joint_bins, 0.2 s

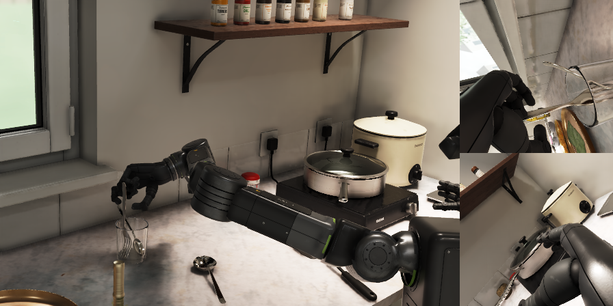R joints 25 2 -14 142 21 -58 79, 459 -28 174, 37 93 3, 91 -37 18, 96, tips 15 -12 123, 21 106 124, 4 106 125, -13 107 122, -28 104 102. L joints -17 109 20 76 41 -104 32, 324 759 148, -78 38 -50, -40 -91 -6, 17, tips 17 -24 107, 17 -70 108, 7 -43 74, -10 -40 63, -22 -40 58. Torso joints 172. Camera -1113 520 740, 96 0 -29, 2 -100 6

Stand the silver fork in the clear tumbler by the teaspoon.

128 128 128 128 128 128 128 255 128 128 128 128 128 128 128 128 128 128 128 128 128 128 128 121 145 136 115 140 128 121 74 127 129 127 128 127 128 128 128 128 128 128 129 128 128 128 128
